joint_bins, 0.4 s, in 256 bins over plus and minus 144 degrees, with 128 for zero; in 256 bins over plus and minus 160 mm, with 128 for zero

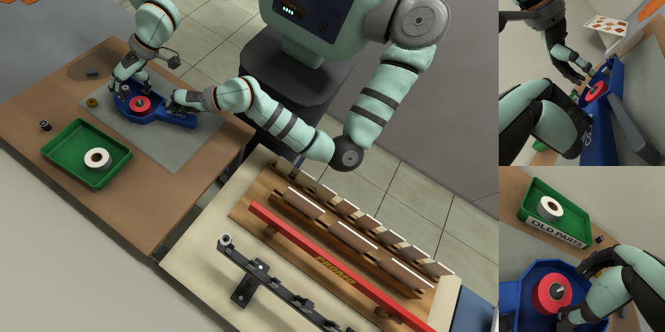R joints 89 75 -95 129 74 -93 140, 459 -254 912, 0 0 -100, 89 -45 0, 49, tips 12 8 105, 20 70 105, 5 70 105. L joints 51 18 -58 106 35 -57 45, 427 -149 890, 23 -37 -90, -48 76 -43, 0, tips 18 -37 67, 14 -43 105, 5 -37 62. Torso joints 235. Base. Camera 719 196 1483, -43 -15 -89, -57 81 14

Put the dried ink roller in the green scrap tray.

125 136 130 129 120 143 107 98 129 130 128 128 125 128 128 125 128 128 128 128 128 128 128 128 0 128 128 128 128 128 128 128 128 128 128 128 128 128
